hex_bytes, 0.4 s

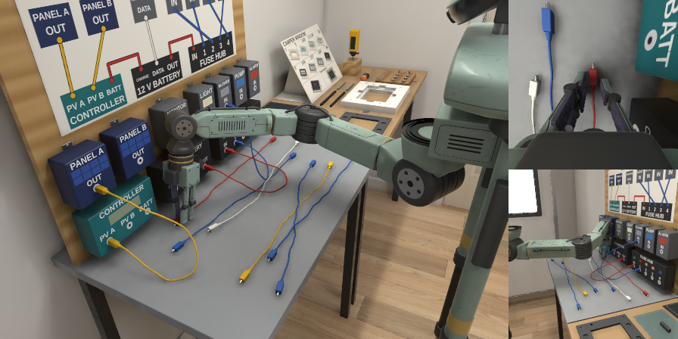R -235 625 847, -11 98 -18, -86 0 51, 24. Base. Camera 648, -3 51 86, 100 6 0

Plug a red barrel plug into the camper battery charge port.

800800800800800800FFC800800800
